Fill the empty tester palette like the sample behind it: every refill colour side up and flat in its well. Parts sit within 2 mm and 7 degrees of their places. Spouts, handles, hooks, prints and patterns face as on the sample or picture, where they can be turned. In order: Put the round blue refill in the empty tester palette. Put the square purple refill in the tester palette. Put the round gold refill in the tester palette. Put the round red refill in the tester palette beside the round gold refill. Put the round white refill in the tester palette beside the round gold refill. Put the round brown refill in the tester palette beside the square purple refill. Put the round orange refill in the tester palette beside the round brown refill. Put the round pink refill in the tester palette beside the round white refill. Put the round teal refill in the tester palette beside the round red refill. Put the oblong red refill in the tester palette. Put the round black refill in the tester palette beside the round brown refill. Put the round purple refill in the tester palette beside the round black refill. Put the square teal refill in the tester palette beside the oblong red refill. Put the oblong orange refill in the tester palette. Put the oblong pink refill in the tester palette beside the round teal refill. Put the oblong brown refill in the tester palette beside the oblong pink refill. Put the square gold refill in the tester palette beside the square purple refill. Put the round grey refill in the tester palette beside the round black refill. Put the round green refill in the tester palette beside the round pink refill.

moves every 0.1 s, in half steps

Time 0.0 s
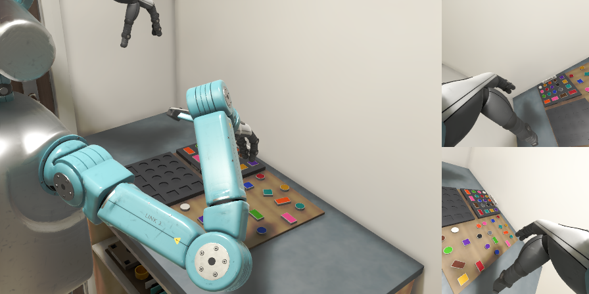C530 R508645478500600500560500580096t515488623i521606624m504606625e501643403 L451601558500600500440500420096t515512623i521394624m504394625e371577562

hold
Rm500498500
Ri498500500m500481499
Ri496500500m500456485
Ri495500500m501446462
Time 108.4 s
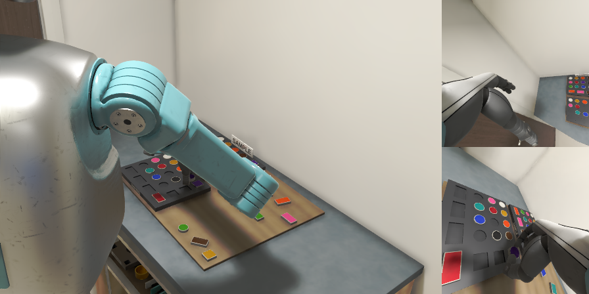C530 R482694537506600499518500598011t518528607i518564608m506544566e515640451 L419557547500600500490500401096t515512623i521394624m504394625e358550511

R428508574500500496500t500502499m500501500
R438512564500500496500t500503498i501495497m500501499
R449514550m500501498
R463516534501500497500t500504498i501494497m500500498
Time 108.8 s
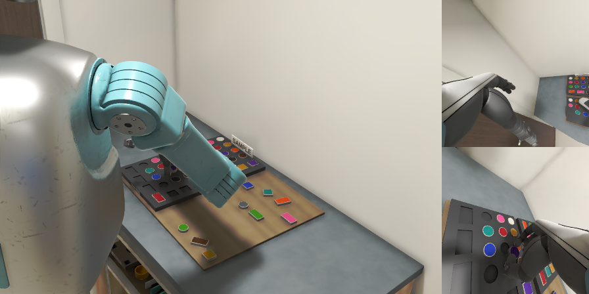C530 R469696550510600499518500598011t518528607i518564608m506545565e500644465 L419557547500600500490500401096t515512623i521394624m504394625e358550511

R479516521501500497500m500500498
R492514511t499501499i500496499m500500499
Rm500500501
Rm500500502
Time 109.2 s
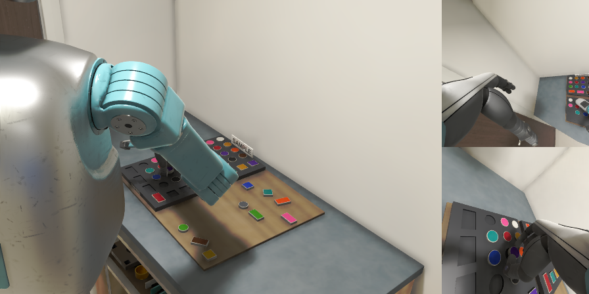C530 R466698553511599499518499598012t518528607i518564608m506545564e496645468 L419557547500600500490500401096t515512623i521394624m504394625e358550511

hold
R500500500m500499502
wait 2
R502504499
R502508499
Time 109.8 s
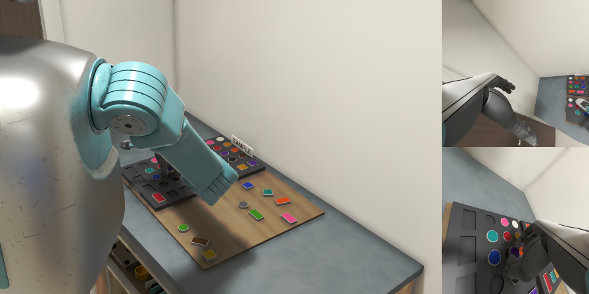C530 R466699553511599499518499598011t517528607i518564608m506544567e496645467 L419557547500600500490500401096t515512623i521394624m504394625e358550511

R502510499
R498506501
R498504501
R498504501
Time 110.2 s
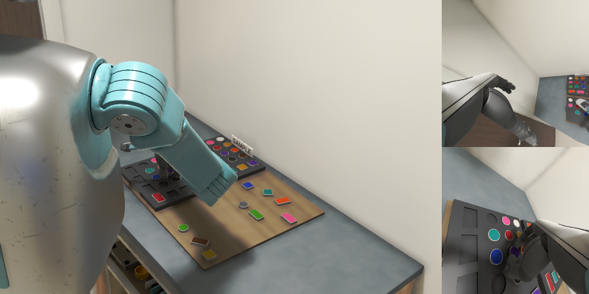C530 R466700553511599499518499598011t517528607i518564608m506544567e495645467 L419557547500600500490500401096t515512623i521394624m504394625e358550511

R498504501
R497506499
hold
R500502500
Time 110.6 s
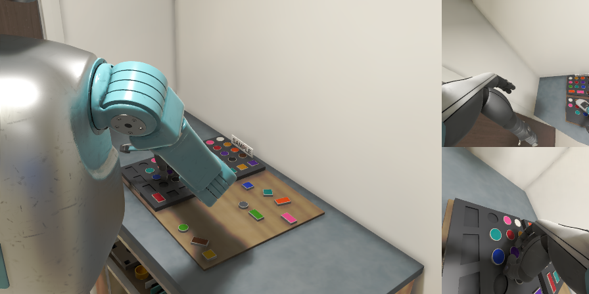C530 R466701553511599499518499598011t517528607i518564608m506544567e495646467 L419557547500600500490500401096t515512623i521394624m504394625e358550511

hold
hold
R500500500
hold
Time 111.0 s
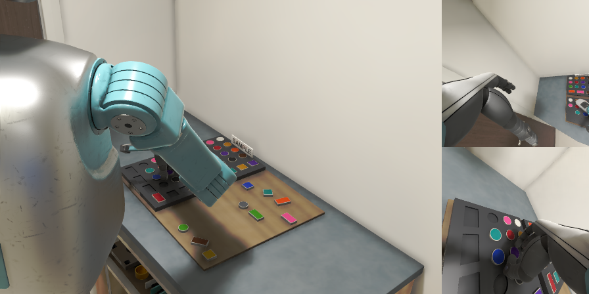C530 R466701553511599499518499598011t517528607i518564608m506544567e495646467 L419557547500600500490500401096t515512623i521394624m504394625e358550511

hold
R500500500501500502500t500501499i500498499
R500500500501500506500t500499500i500499500
R502500499501500506500i500501500
R502496499501500506500t500498500i500502500
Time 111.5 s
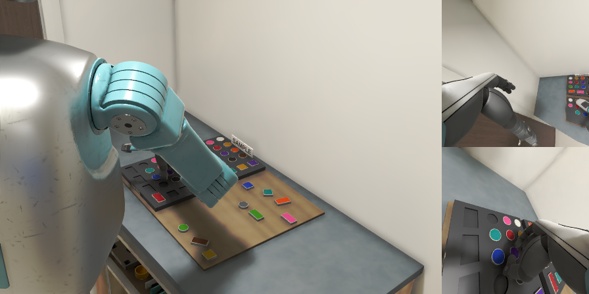C530 R466701553507600500518499598012t517527607i518564608m506544567e496646467 L419557547500600500490500401096t515512623i521394624m504394625e358550511

R506488499t499497500i499505500m500500501
R513480498i499505500m500500504
R532474493m500500506e534484492
R554470487m500500505
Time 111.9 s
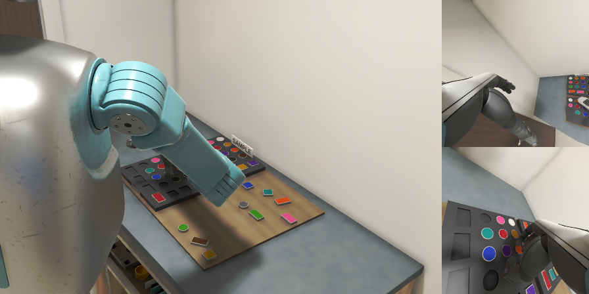C530 R470697552506600500518499598017t517524607i517569608m506543571e499644465 L419557547500600500490500401096t515512623i521394624m504394625e358550511

R580474480500498500500m500500503
R597480474501496502500i500500499m500500502
R608486470499494503500
R611492471499492503500
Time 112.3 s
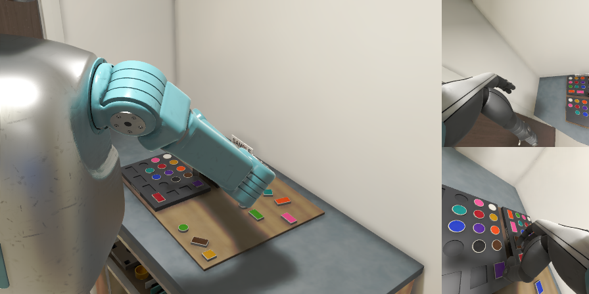C530 R487693547505600500516499599017t517524607i517569608m506543574e513638457 L419557547500600500490500401096t515512623i521394624m504394625e358550511

R614498472499492503500t500500499
R614500472500490504500
R613506470500490504500
R611508471499490503500
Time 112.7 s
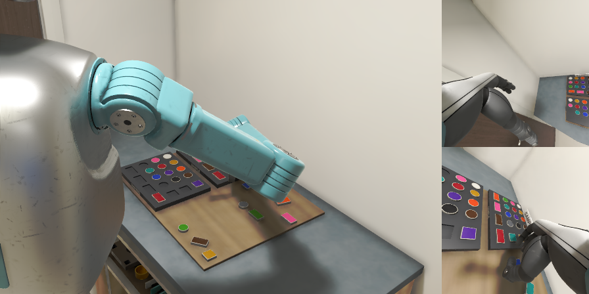C530 R514693541502600500508500600017t517524606i517569607m506543574e526628449 L419557547500600500490500401096t515512623i521394624m504394625e358550511

R603514473499490503500
R594516478499492503500
R577520479499494503500
R559520484501496502500
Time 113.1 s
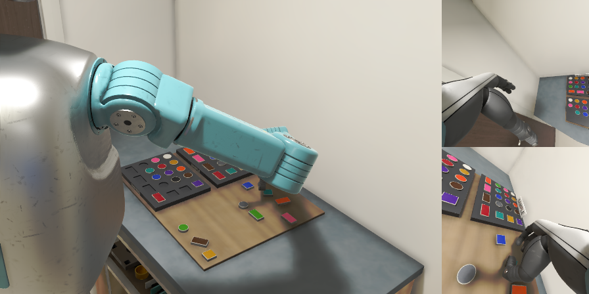C530 R530696537501600500503500600017t517524606i517569607m506543574e531621446 L419557547500600500490500401096t515512623i521394624m504394625e358550511

R538522490501496502500
R518518496
R506512499e499498507
hold
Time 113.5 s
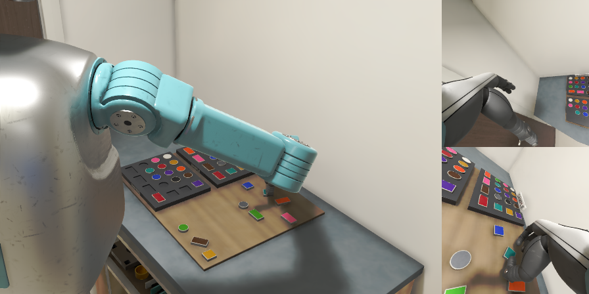C530 R535700535500600500501500600017t517524606i517569607m506543574e531621446 L419557547500600500490500401096t515512623i521394624m504394625e358550511

hold
hold
hold
R500506500500498500500
R501512502500496500500
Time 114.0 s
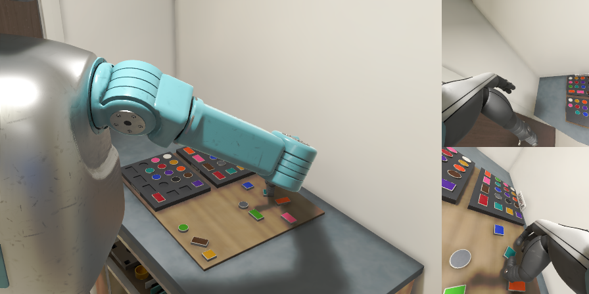C530 R536701535500600500500500600017t517524606i517569607m506543574e531621447 L419557547500600500490500401096t515512623i521394624m504394625e358550511

R501518502
R501520502500498500500
R498516501
R500508500
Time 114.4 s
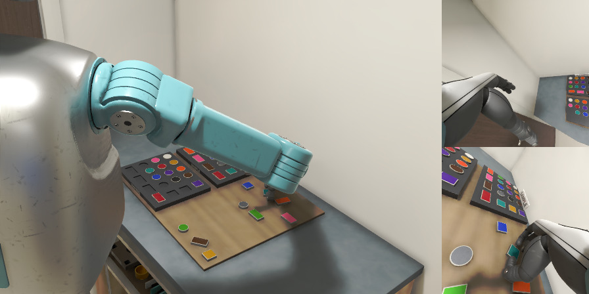C530 R536704536500600500499500600017t517524606i517569607m506543574e529623448 L419557547500600500490500401096t515512623i521394624m504394625e358550511

R500504500
hold
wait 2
Rt501505500i501495500
hold
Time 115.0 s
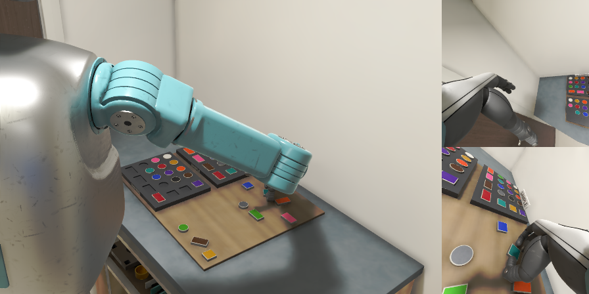C530 R536704536500600500499500600016t517525606i517568607m506543574e529624448 L419557547500600500490500401096t515512623i521394624m504394625e358550511

Ri501495500
Ri500495500
Rt500499500i500499500
Rt500501499i500497498m500500498
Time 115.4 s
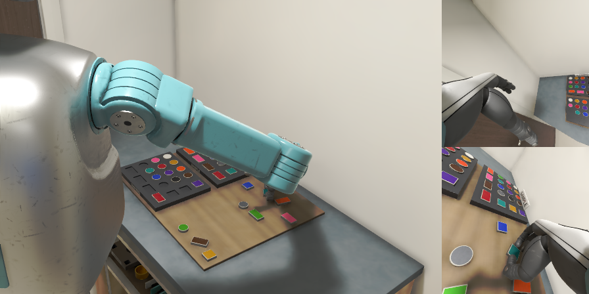C530 R536704536500600500499500600012t517527606i518564608m506543574e529624448 L419557547500600500490500401096t515512623i521394624m504394625e358550511

Rt500504498i501496497m500500497
Rt500502499i500498499m500500497
R498496501t500502499m500500497
R496486500i501496499m500500497
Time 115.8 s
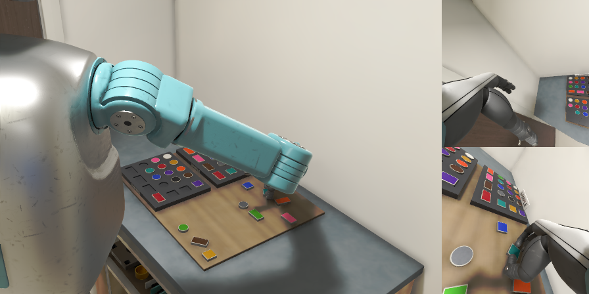C530 R536704536500600500499500600011t518528606i518565608m507543571e529623448 L419557547500600500490500401096t515512623i521394624m504394625e358550511

R484476499t500505498i501493498m500500497
R466468495500498500500
R443466493500494500500t500506498m500500497
R419466491500490500500
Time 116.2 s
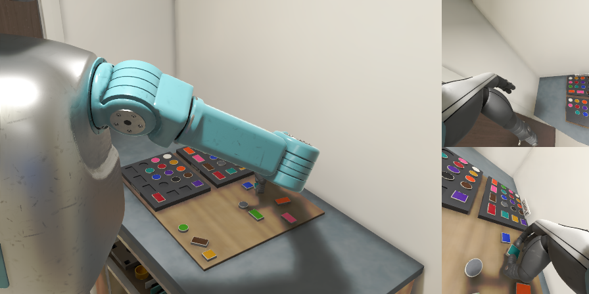C530 R529698535500600501497499600011t518528607i517564608m507544567e531620445 L419557547500600500490500401096t515512623i521394624m504394625e358550511

R402474491502484499500m500500497
R394480490503480496500
R392488489503474496500
R391492488504468498500t500506497m500501498
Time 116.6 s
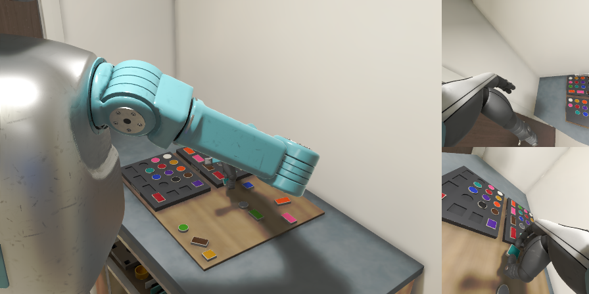C530 R505694532502600503480498598011t518528607i518564608m507544564e531621443 L419557547500600500490500401096t515512623i521394624m504394625e358550511

R391498488504464498500
R389502488504464498500
R396506489503466496500
R405508489503468496500
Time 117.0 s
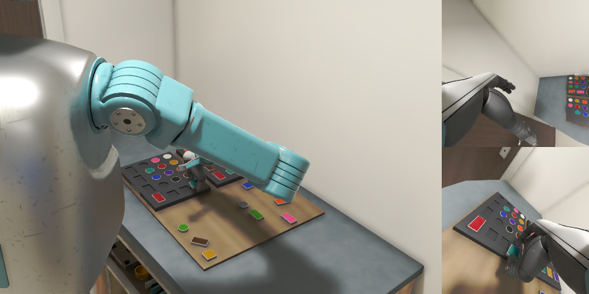C530 R483694530504600506456496590011t518528607i517564608m507545563e528626445 L419557547500600500490500401096t515512623i521394624m504394625e358550511

R419512491504474498500
R436516492502480499500
R455518496502484499500
R474516497502490499500
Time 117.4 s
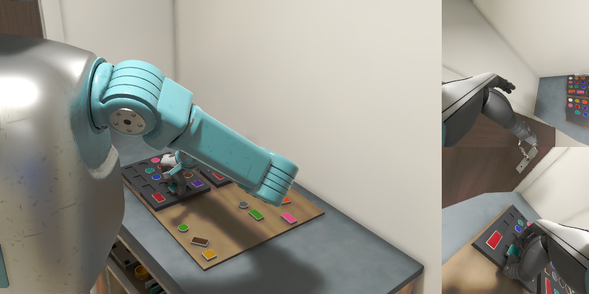C530 R471697529504600508444495583011t518528607i517564608m507545563e523631448 L419557547500600500490500401096t515512623i521394624m504394625e358550511

R488512499
R497506499500498500500
hold
hold
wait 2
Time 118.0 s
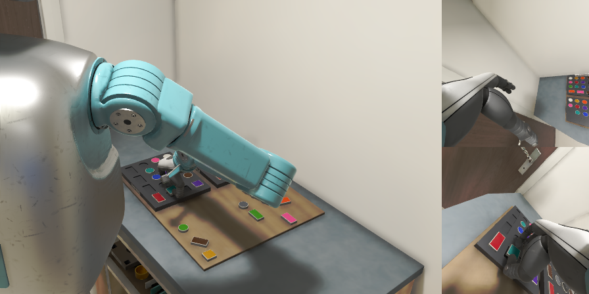C530 R470698529504600508443495582011t518528607i517564608m507545563e523632449 L419557547500600500490500401096t515512623i521394624m504394625e358550511

R501504502497496508500
R504508504496494513500
R504508504
R503506501
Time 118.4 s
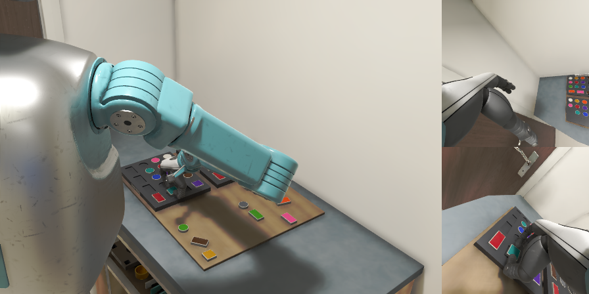C530 R471700529498600506441494581011t518528607i517564608m507545563e523630450 L419557547500600500490500401096t515512623i521394624m504394625e358550511

R498504496
hold
R499504498
R500506500
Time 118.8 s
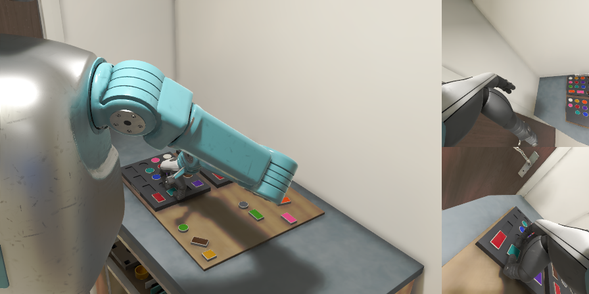C530 R470700529498600507441494581011t518528607i517564608m507545563e523631450 L419557547500600500490500401096t515512623i521394624m504394625e358550511

hold
R500504500
hold
hold
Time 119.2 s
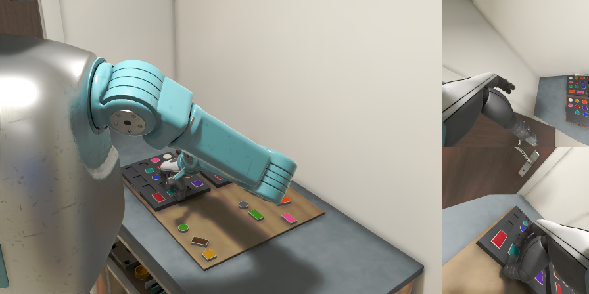C530 R470701529498600506441494581011t518528607i517564608m507545563e523631450 L419557547500600500490500401096t515512623i521394624m504394625e358550511

hold
R500500500499500503500t500503499i501496499
R500500500498500505500t499500500i500499500
R503500501496500506500t500499500i500501500
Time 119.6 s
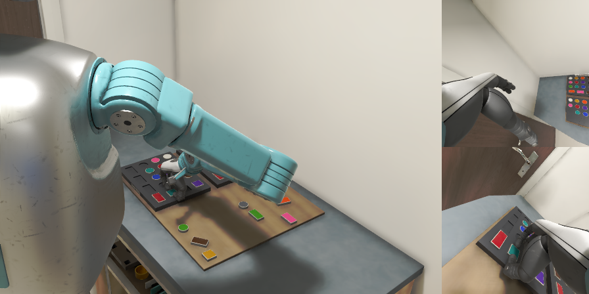C530 R470701529495600505441493581012t517528607i517565609m507545563e523631450 L419557547500600500490500401096t515512623i521394624m504394625e358550511

R503496501496500504500t500498500i500502500
R504488500t500497500i500503500
R511480499t500498500i500503500m500499505
R535472498i500502499m500499506
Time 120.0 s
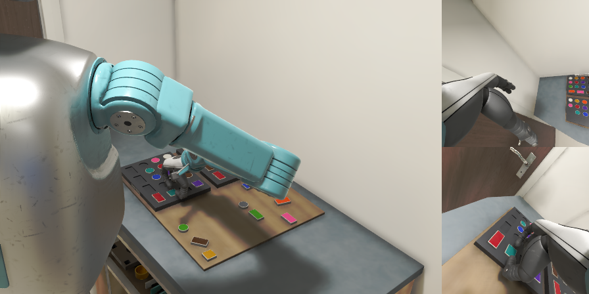C530 R471699529494600504441494581015t517525607i517567609m507544564e525629450 L419557547500600500490500401096t515512623i521394624m504394625e358550511

R559470497m500500506
R586474497500502500500m500500506
R604480497498506501500t500501500m500500505
R614486496497510499500m500500504
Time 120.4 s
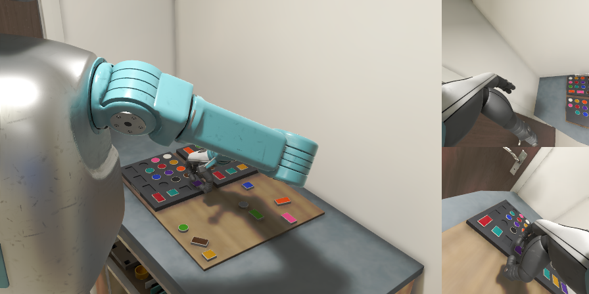C530 R491693528494600503444494582015t517526607i518568608m507543573e531620447 L419557547500600500490500401096t515512623i521394624m504394625e358550511

R616492495498512496500
R618498495498512496500
R618502495496514497500
R616506495496518497500
